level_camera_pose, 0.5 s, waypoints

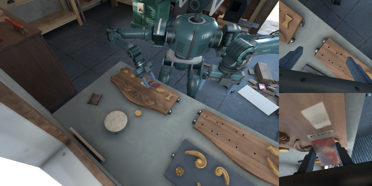R 50 625 548, 45 74 -49, 73 0 68, 49. L 326 496 392, 0 100 0, 97 0 -24, 110. Base. Camera 697, -3 79 61, 100 3 0
R513656387545574451573500568049 L581624348500600500597500476110 B500500500

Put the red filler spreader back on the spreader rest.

R498655384521579442594501535039
